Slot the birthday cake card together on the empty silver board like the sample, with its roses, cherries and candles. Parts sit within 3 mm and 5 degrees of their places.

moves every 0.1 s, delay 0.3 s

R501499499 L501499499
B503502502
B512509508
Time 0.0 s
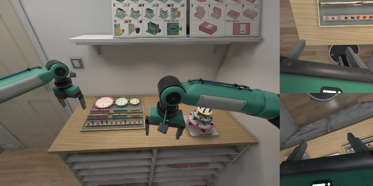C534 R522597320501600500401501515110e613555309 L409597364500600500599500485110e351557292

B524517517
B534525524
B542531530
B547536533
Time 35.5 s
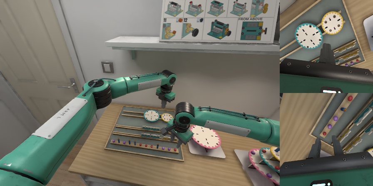C534 R544632332502600501442501581030e629576296 L538619387500600500565500424000e456560341

L499499499
hold
hold
R499500499 L498499499
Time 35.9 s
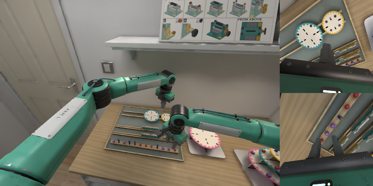C534 R540635332500600500441500581030e626579298 L537619388500600501565501424000e456560341

hold
R498499499
hold
hold
hold
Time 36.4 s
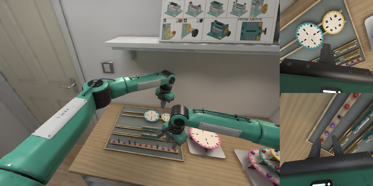C534 R540636332500600500441500581030e626579298 L537619388500600501565501424000e455560341

R500507500
R501515501500500499500
R501521501
R500521500
R500518499
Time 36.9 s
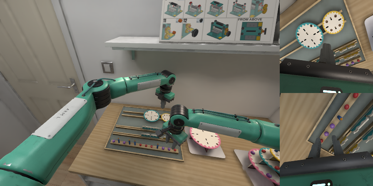C534 R540637333500600500441499581030e626579298 L537619388500600501565501424000e455560341

R500513499
R499507499
hold
hold
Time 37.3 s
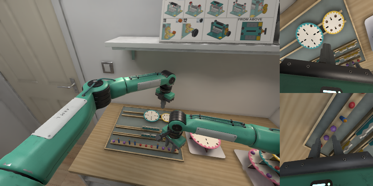C534 R541646333501600500441500581030e625584297 L537619388500600501565501424000e455560341

R499499499500500500480
hold
hold
hold
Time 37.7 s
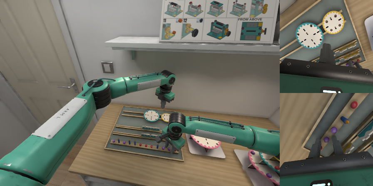C534 R541648333501600500441500581030e625585297 L537619388500600501565501424000e455560341

hold
R499499499500500500495
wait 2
R500488500
R504475501e502485502
R517464506
R533461512
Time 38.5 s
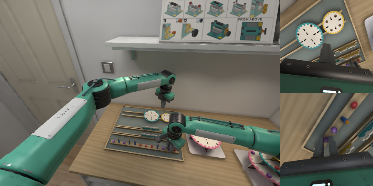C534 R540648333500600500441500581014e625585297 L537619388500600501565501424000e455560341

R546467517
R554476520499500499500
R558483522 L499499499
R559488522e520488477
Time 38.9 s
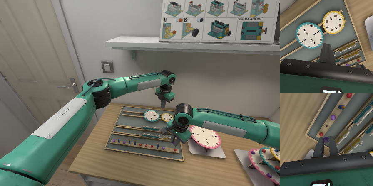C534 R548634336500600500441500581014e631577294 L537618388500600501565501424000e456560341

R560493522
R560496523
R559500522500500499500
R556503521
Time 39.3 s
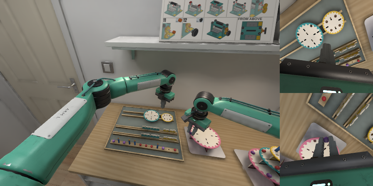C534 R572626345500600499441501581014e641571283 L537618388500600501565501424000e455560341

R546508517
R532511512e500500500
R517511506e499501501
R504507501
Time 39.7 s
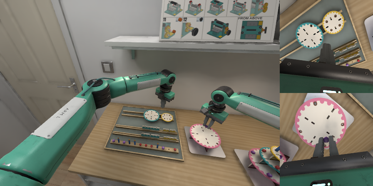C534 R598626355501600498441502581014e646570276 L537618388500600501565501424000e455560341

R499506499
R498503499
hold
hold
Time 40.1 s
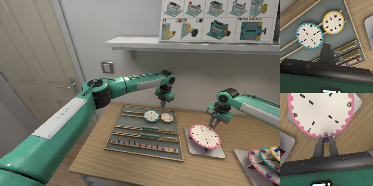C534 R608631358501600498441502581014e647571274 L537619388500600501565501424000e455560341

hold
hold
hold
R498498499
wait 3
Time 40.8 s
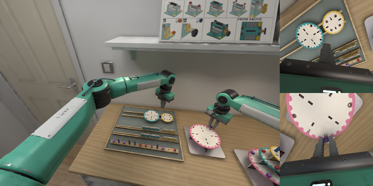C534 R607632358501600498441502581014e647572274 L537619388500600501565501424000e455560341

R499500499
R500501498
R500502498501500501500
R499503498
R499503498
R499502499
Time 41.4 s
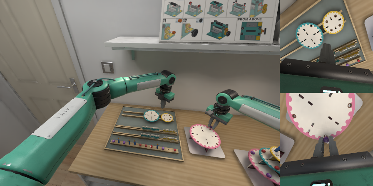C534 R607633358501600498441502581014e647572274 L537619388500600501565501424000e455560341

R499502500
R498503500
R498503499
R499502499
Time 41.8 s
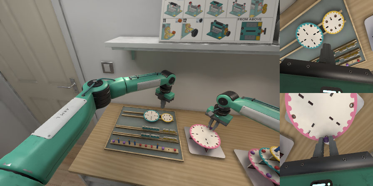C534 R608634358500600499441501581014e647573274 L537619388500600501565501424000e455560341

R499501499
hold
R499499499
hold
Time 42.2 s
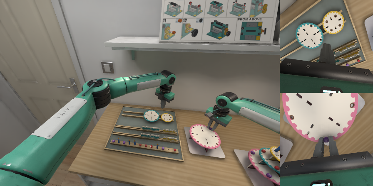C534 R607636358500600499441501581014e647573274 L537619388500600501565501424000e455560341

hold
R499499499500500500512
hold
hold
hold
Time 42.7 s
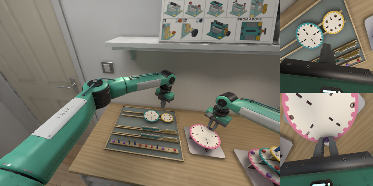C534 R607636358500600499441501581014e647573274 L537619388500600501565501424000e455560341

R497493498
R493483497
R480478493
R462479488
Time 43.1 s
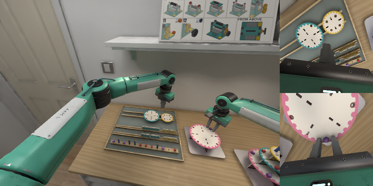C534 R607636358500600499441501581026e647574274 L537619388500600501565501424000e455560341

R449484483500500500504e492495514
R443488481 L498499499
R442491481
R443494481
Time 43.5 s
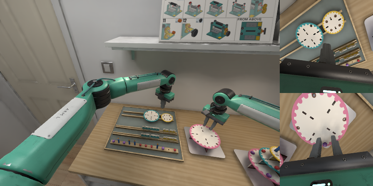C534 R596628354500600500441500581026e646572275 L537619388500600501565501424000e455560341

R442496481
R441498481e477503528
R442500481e476502528
R442503481e471504530
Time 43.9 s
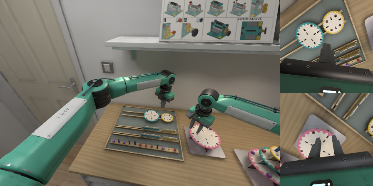C534 R572625347500600500441500581030e641571282 L537618388500600501565501424000e455560341

R444507481e469508529
R447513482e470510526
R459518486e475514519
R475520491e482516511
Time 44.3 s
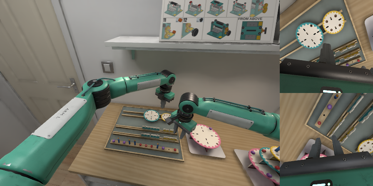C534 R547626339501600500441500581030e631572295 L537618388500600501565501424000e455560341

R488517495e492512504
hold
R499501499
hold
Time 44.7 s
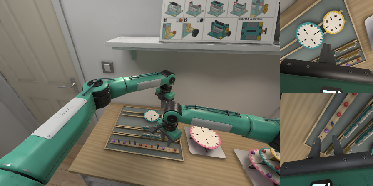C534 R533634334501600500441500581030e620577303 L537619388500600501565501424000e456560341

hold
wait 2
R501499500
hold
hold
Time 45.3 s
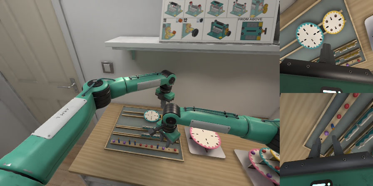C534 R532635334500600500441500581030e619579303 L537619388500600501565501424000e455560341

hold
R499508499
R498516499
R499521498
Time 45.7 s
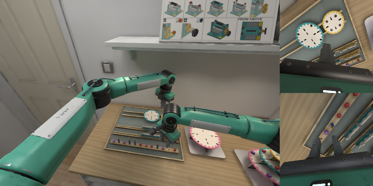C534 R533635334500600500441500581030e620578303 L537619388500600501565501424000e455560341

R499521499
R500519499
R499513499501499499500
R499506499
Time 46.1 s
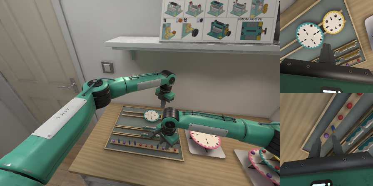C534 R532642334500600500441500581030e619582303 L537619388500600501565501424000e455560341

R499502499500500500500
hold
hold
R499499499500500500480
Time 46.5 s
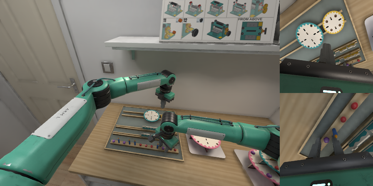C534 R532647334501600500440500580030e619585302 L537619388500600501565501424000e455560341

hold
hold
hold
hold
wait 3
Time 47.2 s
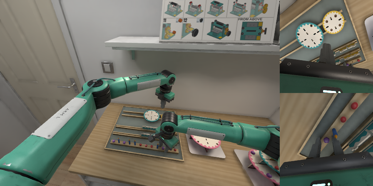C534 R532648334501600500440500580020e619585302 L537619388500600501565501424000e455560341

R499499499500500500495
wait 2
R501488499
R505475499e505485500
R519464499
R534461500
R549467499
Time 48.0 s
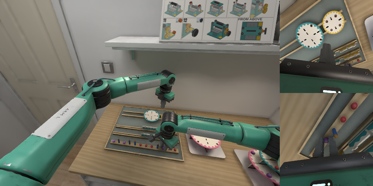C534 R533646334501600500440500580014e619585302 L537619388500600501565501424000e455560341

R558475499
R562483499e539486459
R563489500e536487457
R563494500
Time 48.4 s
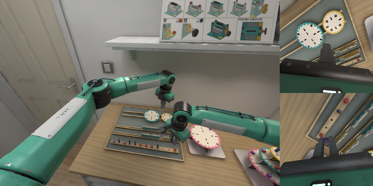C534 R546631334500600500440500580014e630576295 L537619388500600501565501424000e455560341

R563497499
R564500499
R561503500
R549508500
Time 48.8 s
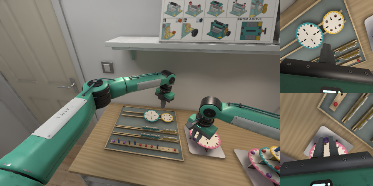C534 R573626334500600500440500580014e646570276 L537619388500600501565501424000e455560341

R534511499
R517511499
R505508499
R499505499e499499503
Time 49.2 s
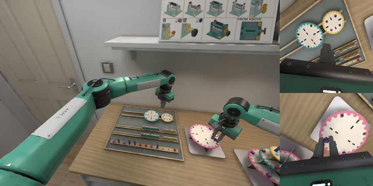C534 R599628334500600499440500580014e654570259 L537618388500600501565501424000e455560341

R498502500
R498500500
hold
hold
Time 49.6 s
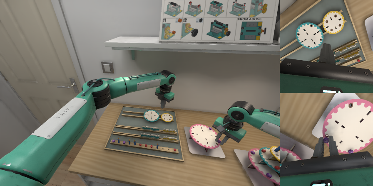C534 R604632334501600499440501580014e655570257 L536619388500600501565501424000e455560341

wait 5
R498499499
R498501499
R498502499500501500500
R499502499
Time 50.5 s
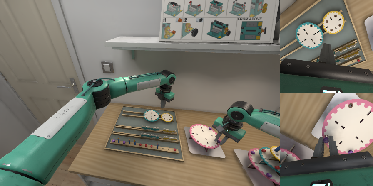C534 R604632334500600499440501580014e655570257 L537618388500600501565501424000e455560341

R499502499
R499503499
R499503499
R499503499
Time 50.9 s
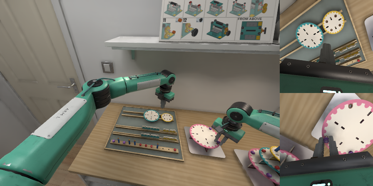C534 R603633334500600499441501581014e655571257 L537618388500600501565501424000e455560341

R499502500
R499502500
R499502499
hold
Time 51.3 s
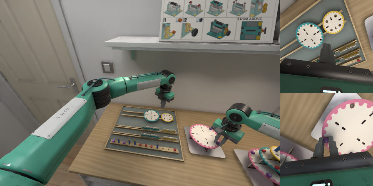C534 R604635334500600499441501581014e655571257 L537618388500600501565501424000e455560341

hold
hold
R499499499500500500512
hold
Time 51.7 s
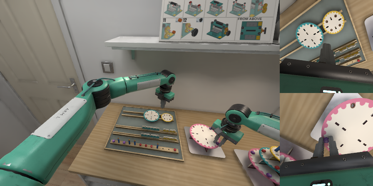C534 R604636334500600499441501581014e655572257 L537618388500600501565501424000e455560341

hold
hold
R497491499 L493495500
R495478499 L484488501500499500500
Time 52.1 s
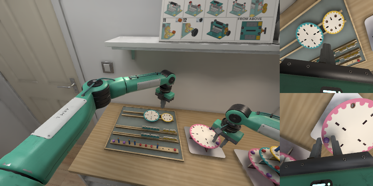C534 R604636334500600499441501581026e655572257 L537618388500600501565501424000e455560341

R483469501 L469484504500497500500
R464467502 L452485506500495500500
R447471503500500500504e485493536 L440490508499494500500e450496502
R438480503e480495543 L436494510499493500500e450496500
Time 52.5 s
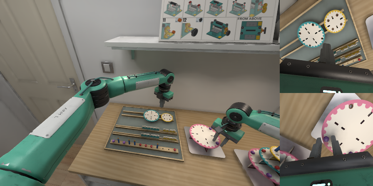C534 R603632334500600499441500581026e654570257 L534616388500600501565501424000e452559342

R435488503e475499547 L436497510500492500500e449500497
R436493503e470502548 L438500509500492500500e452501494
R435496503e466502549 L439503508500493500500e454503493
R434499502e461503548 L440506508500494500500e458505491
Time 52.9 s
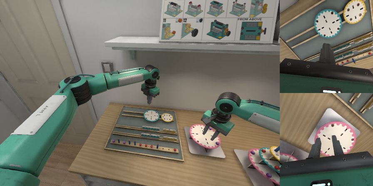C534 R583621336500600500441500581030e650568270 L511612392500600500571500430000e431557343

R434501503e457504546 L449511507499495500500e467507491
R435503503e454506543 L463514504499496500500
R436504503e451505540 L480512502
R436506503e448506537
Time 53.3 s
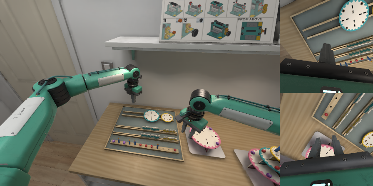C534 R556620337500600500441500581030e635568290 L485614396500600501578500438000e410558339

R436507503e446506533
R436508503
R436509503
R437511503
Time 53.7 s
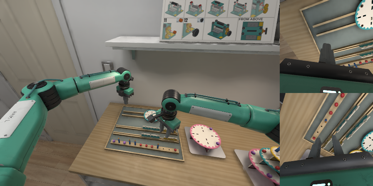C534 R528621339501600500441501581030e615570308 L475618398500600500581499441000e404560337

R438513503e442507516 L500499499
R441514503
R451516503
R467518501
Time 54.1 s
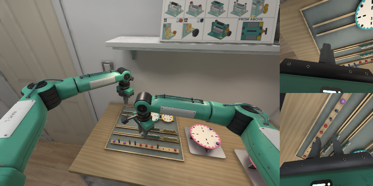C534 R500626341501600499441501581030e590574319 L475618398500600500581500441000e404560337

R484514501
R496507501
hold
R501499499
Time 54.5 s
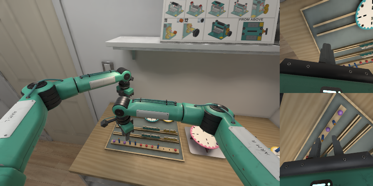C534 R479633342501600499441501581030e570577322 L475619398500600500581500441000e405560337

hold
hold
R502499499
R503499499 L502499498
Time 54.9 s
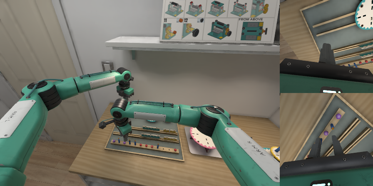C534 R477635342500600500441500581030e568578322 L475618398500600500581500441000e404560337

R503499499
L502499498
hold
hold
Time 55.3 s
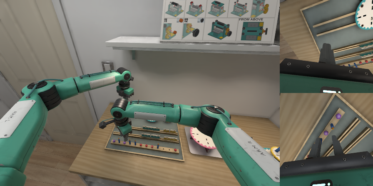C534 R478635343500600500441500581030e568578322 L475618398500600500581500441000e404560337

R501507498500499500500
R501516498
R501521498
R500521499501500499500e497510498
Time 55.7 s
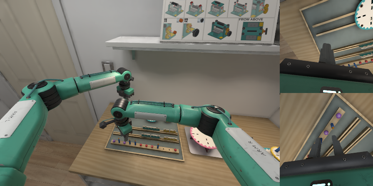C534 R478635343500600500441500581030e568578322 L475619397500600500581500441000e404560337

R501518499e497506499
R501513499
R501506499
R501502499 L501498499
